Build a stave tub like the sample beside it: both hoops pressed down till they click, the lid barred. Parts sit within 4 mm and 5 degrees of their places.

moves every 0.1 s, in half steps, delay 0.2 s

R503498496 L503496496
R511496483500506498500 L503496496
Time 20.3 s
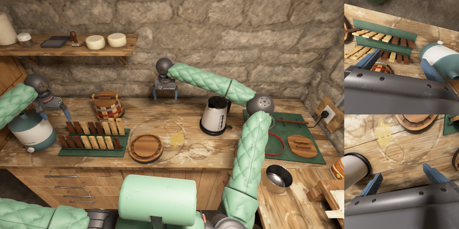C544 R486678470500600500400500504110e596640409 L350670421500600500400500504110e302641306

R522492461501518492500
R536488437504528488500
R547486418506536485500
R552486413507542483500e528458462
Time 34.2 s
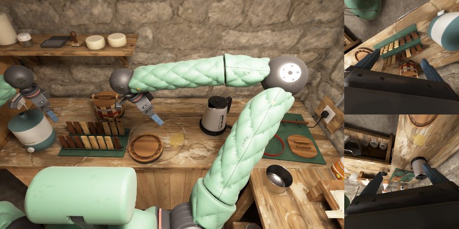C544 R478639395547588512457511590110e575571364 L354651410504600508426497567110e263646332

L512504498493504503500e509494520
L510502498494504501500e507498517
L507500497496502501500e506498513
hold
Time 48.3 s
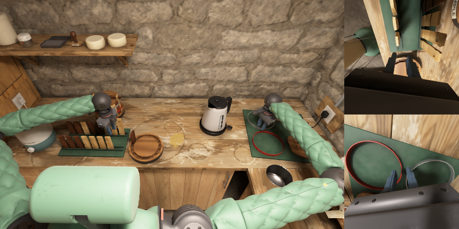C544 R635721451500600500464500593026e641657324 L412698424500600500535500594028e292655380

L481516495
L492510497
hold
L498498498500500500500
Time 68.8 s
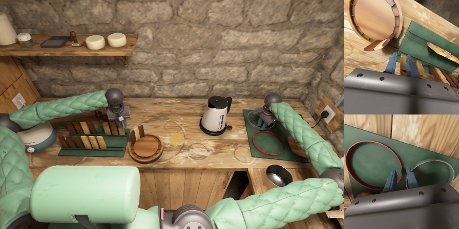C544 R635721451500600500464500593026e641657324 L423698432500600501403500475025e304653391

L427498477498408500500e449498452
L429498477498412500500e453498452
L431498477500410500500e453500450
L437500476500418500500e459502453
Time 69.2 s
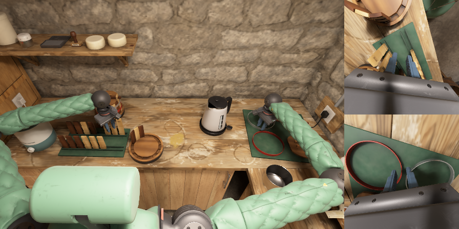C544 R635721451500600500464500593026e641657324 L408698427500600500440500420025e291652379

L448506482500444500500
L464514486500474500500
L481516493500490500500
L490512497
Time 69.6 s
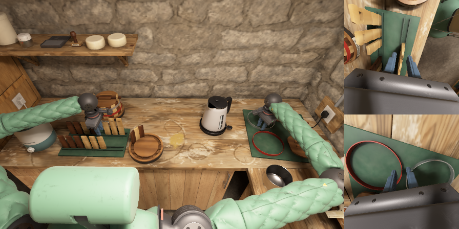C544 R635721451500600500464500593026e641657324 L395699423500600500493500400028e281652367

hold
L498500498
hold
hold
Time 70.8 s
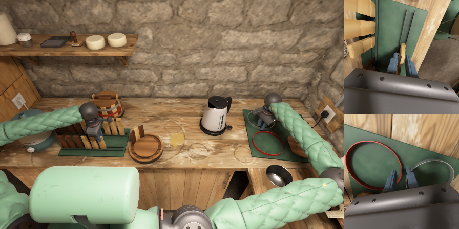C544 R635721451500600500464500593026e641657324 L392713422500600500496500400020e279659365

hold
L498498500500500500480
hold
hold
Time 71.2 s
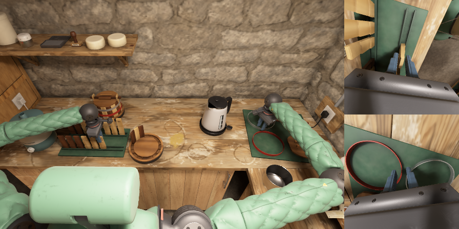C544 R635721451500600500464500593026e641657324 L392714422500600500496500400020e279660365

hold
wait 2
L498470498
L498438498500506500500e507470507
L499408496500536500500
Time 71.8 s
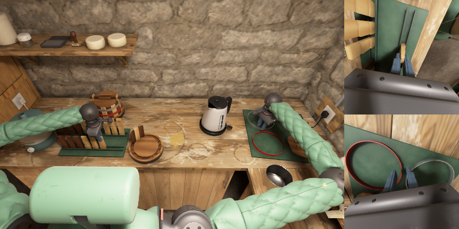C544 R635721451500600500464500593026e641657324 L392714422500600500496500400008e279660365

L498394498500572500500
L504392501500588500500
L512402504500590500500e526466526
L531422511500590500500e538472542
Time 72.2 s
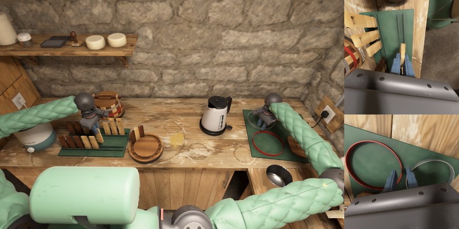C544 R635721451500600500464500593026e641657324 L393694422500600500461500408008e280652365

L550444520500590500500e552482559
L574468530500594500500e571492578
L591486538500594500500e586500588
L597494539500590500500e590506587
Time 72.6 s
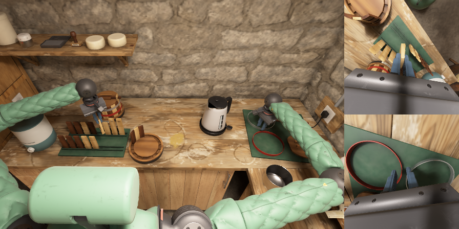C544 R635721451500600500464500593026e641657324 L401679426500600500411500454008e286646372

L603496540502592500500e598508586
L601498540502592498500e603510581
L601498540500594498500e602514574
L601496540500594498500e605512569
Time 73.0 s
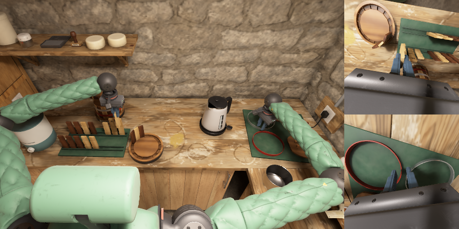C544 R635722452500600500464500593026e641657324 L420678434499600500401499511008e304646390

L599500538502592500500
L592510532502592500500
L573526523500590498500
L551548510500590498500e554538529
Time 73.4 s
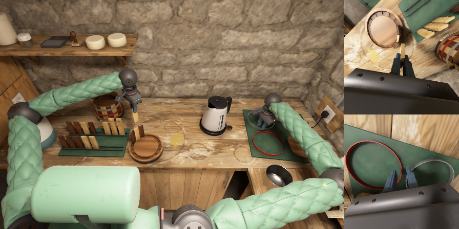C544 R635722451500600500464500593026e641657324 L445678444499600500438500579008e325647404

L531568499502584498500
L512580488502552498500
L503584482
L499574482
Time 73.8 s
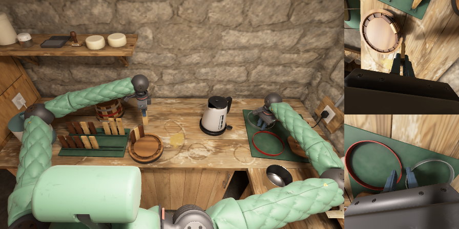C544 R635721451500600500464500593026e641657324 L456691447500600500496500600008e336655410

L498554486
L498532490500500500500
L497512493
L496502497
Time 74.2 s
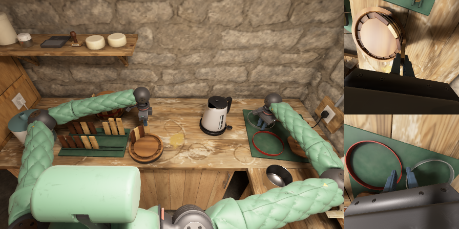C544 R635721451500600500464500593026e641657324 L456706443500600500500500600008e335665410

hold
hold
L498496498
hold
L499498496
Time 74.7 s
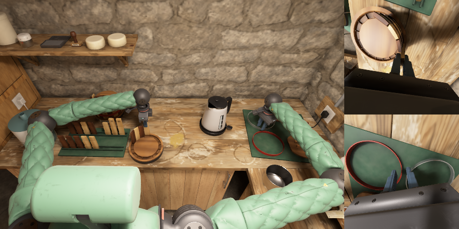C544 R635721451500600500464500593026e641657324 L456707443500600500500500600008e334666410

L497500491
L498502490e509498505
L497502491e510500503
L497504493
L499506496
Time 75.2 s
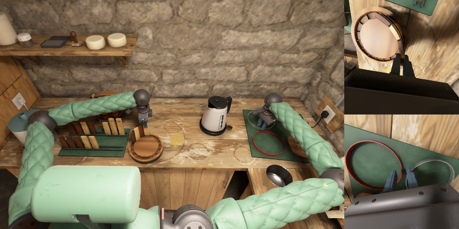C544 R635722451500600500464500593026e641657324 L456707442500600500500500600008e334665410

L498506498
L498506498
L498506498
L498508498
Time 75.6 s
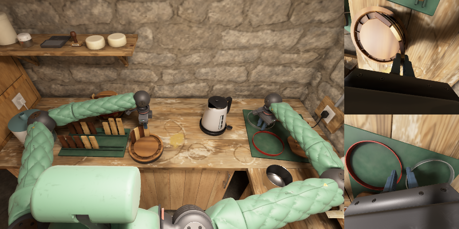C544 R635721451500600500464500593026e641657324 L456709442500600500500500600008e334666410

L498506498
L498506498
hold
hold
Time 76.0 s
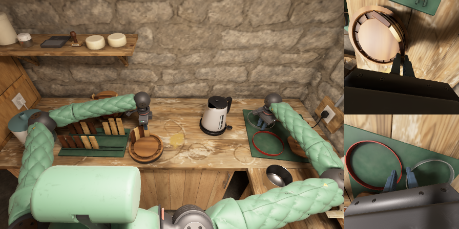C544 R635721451500600500464500593026e641657324 L456711442500600500500500600008e334667410

hold
L498498498500500500514
hold
hold
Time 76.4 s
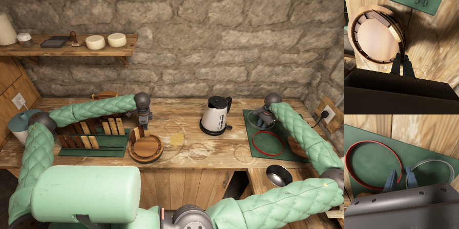C544 R635721451500600500464500593026e641657324 L456712442500600500500500600008e334668410

hold
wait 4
L498472498
L494444497
L476418498
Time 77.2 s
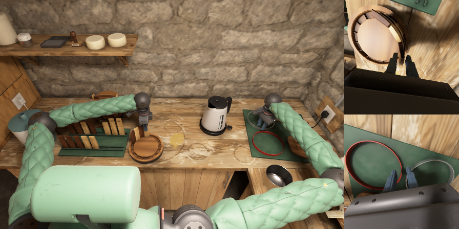C544 R635721451500600500464500593026e641657324 L456712442500600500500500600022e334668410

L451410503e476458488
L416430507500502500500e447468474
L387464509500502500503e423490460
L375488511
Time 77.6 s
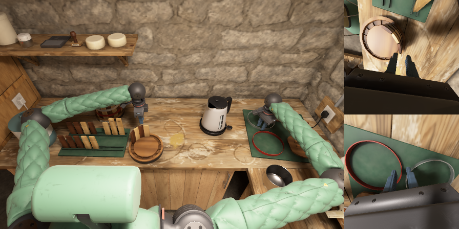C544 R635722451500600500464500593026e641657324 L449695442500600500500500600022e330660408

L373494511500502500500
L373498511
L375498511e422508441
L375498511e428502440
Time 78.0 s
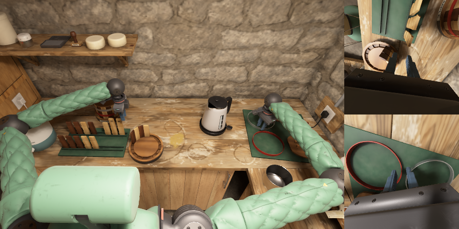C544 R634721451500600500464500593026e641657324 L422692445500600500501500600025e310660396

L371496511
L371498511500502502503
L377500511
L387510511500502500500e450510444
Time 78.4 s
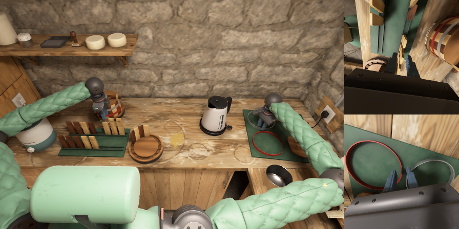C544 R635721451500600500464500593026e641657324 L395693448500600500502500600025e292661381

L403522509
L441530503
L474534500
L494526499
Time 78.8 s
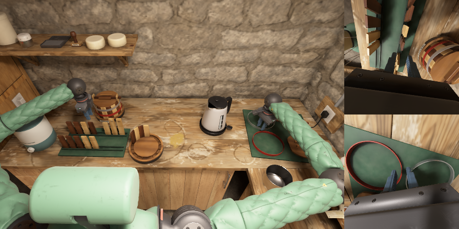C544 R634721451500600500464500593026e641657324 L374695450500600500503500600028e280663367

L498514498
L498504498
hold
hold
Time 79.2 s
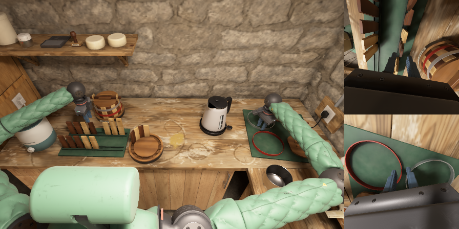C544 R635722451500600500464500593026e641657324 L371701450500600500503500600028e279666365

hold
L498518498500500500496
L498540498500500500492
L499550496
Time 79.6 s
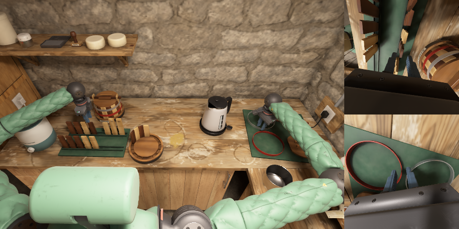C544 R635721451500600500464500593026e641657324 L371702450500600500503500600028e279666365

L499544496500500500491
L498532498e505508507
L498520498e505506507
L498508498
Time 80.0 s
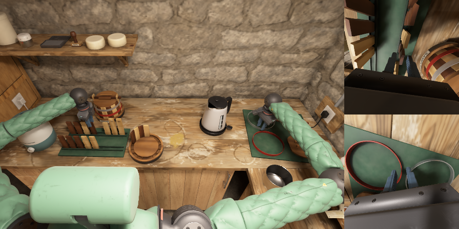C544 R635721451500600500464500593026e641657324 L371712450500600500503500600028e278670364

hold
hold
L496498497502500498481
hold
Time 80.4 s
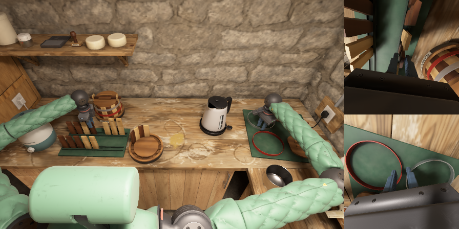C544 R635721451500600500464500593026e641657324 L371714450500600500503500600019e278670364

L498498498500500500500
hold
hold
hold
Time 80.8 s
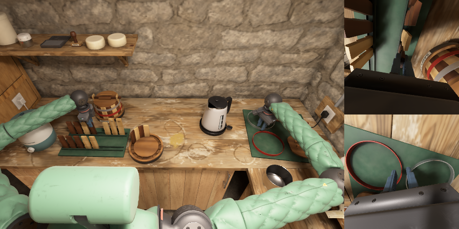C544 R635721451500600500464500593026e641657324 L371714450500600500503500600008e278670364

hold
L496470497
L496440497500496500500
L498406498500472500500
L500386498500448500500e513456518
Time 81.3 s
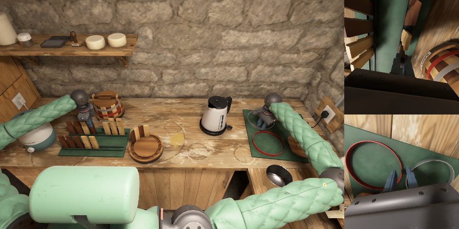C544 R635722451500600500464500593026e641657324 L371712450500600500503500600008e278670364

L502370498500432500500e519446523
L513374496500426500500e524448528
L545396495500420500500e541454547
L582428496500418500500e554452559
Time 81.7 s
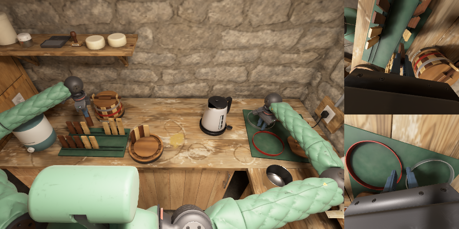C544 R635721451500600500464500593026e641657324 L371693450500600500477500597008e279660366

L610462497500418500500e565440565
L622486494500426500500e571446566
L627496493500428498500e580464571
L627498493500428498500e584478572
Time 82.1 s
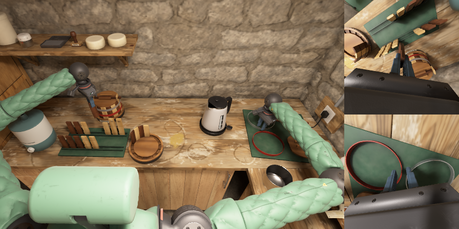C544 R635722451500600500464500593026e641657324 L387673450499600500421500561008e289648376

L627498493500428498500e594480573
L625496493502430498500e597478567
L627496491502430498500e601476564
L627498491500428498500e608476561
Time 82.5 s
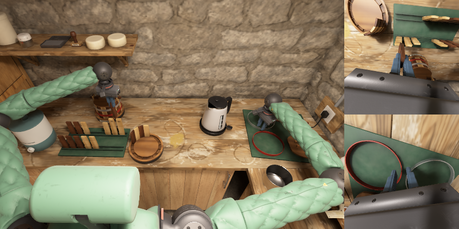C544 R635722451500600500464500593026e641657324 L416673449499600500401500512008e306640390

L627498493500428498500e615476558
L625500493500428498500e615480552
L615518489500424498500e608488545
L599544487500418500500e594498537
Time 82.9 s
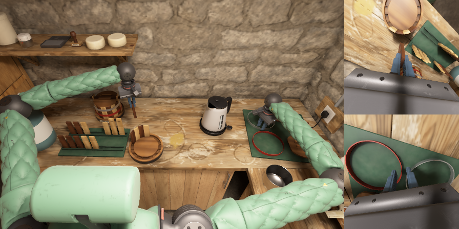C544 R635722451500600500464500593026e641657324 L441673448500600500406499465008e327634402

L555576482502424498500
L520602477502434498500
L495602479500460498500
L491588482e504548513
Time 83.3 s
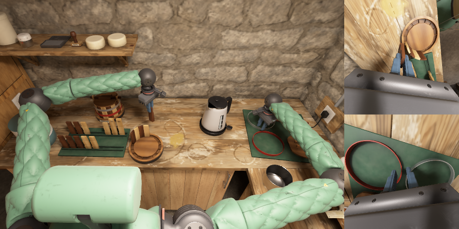C544 R635722451500600500464500593026e641657324 L465680447499600500440499420008e343632409

L492566485500498500500e503534509
L496546487
L497526493
L497512495
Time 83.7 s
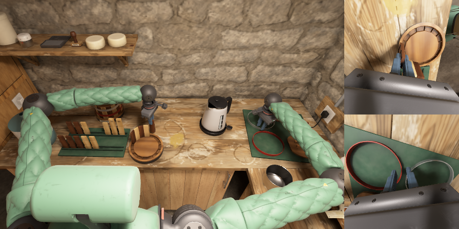C544 R634721451500600500464500593026e641657324 L465703443500600500462500408008e342640410

hold
L496498497
hold
hold
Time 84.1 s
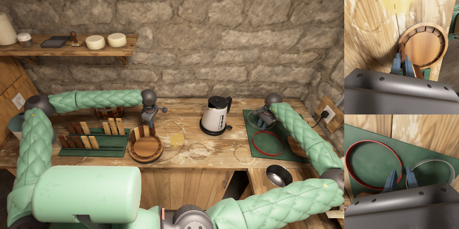C544 R635722451500600500464500593026e641657324 L465707442500600500462500408008e342643411

hold
L497500495
L493502491
L493502491
L493502491
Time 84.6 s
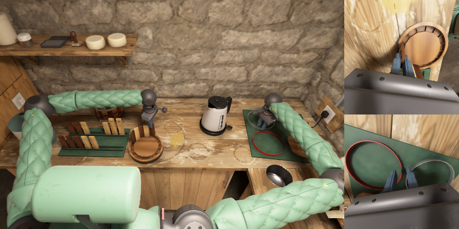C544 R635721451500600500464500593026e641657324 L464707442500600500462500408008e341643411

L495504493
L499506496
L500506498
L498506498
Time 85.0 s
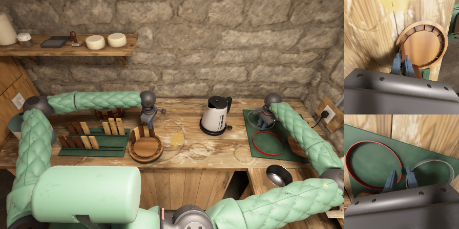C544 R635721451500600500464500593026e641657324 L463708440500600500462500408008e340643410

L498506498
L498506498
L498506498
L498506498
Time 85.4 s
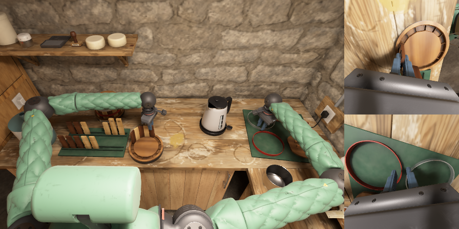C544 R635722451500600500464500593026e641657324 L464710440500600500462500408008e341645411

hold
hold
hold
L496498497500500498514
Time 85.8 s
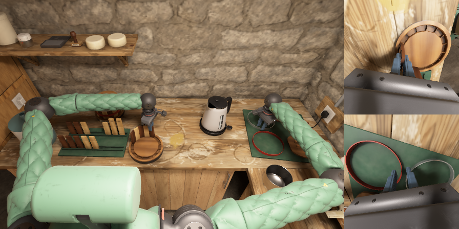C544 R635721451500600500464500593026e641657324 L464712440500600500462500408008e341645411

hold
hold
hold
hold
hold
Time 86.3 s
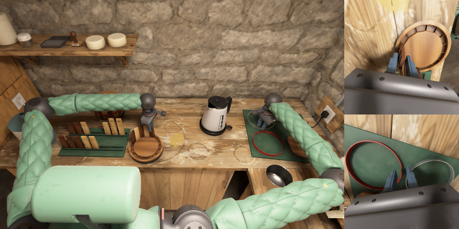C544 R635721451500600500464500593026e641657324 L463712440500600500462500408022e340646411

L498468498
L496438497500504500500
L486426498500534500500e503472496
L474426500502566500500e491478493
L457442504500582500500e479496491
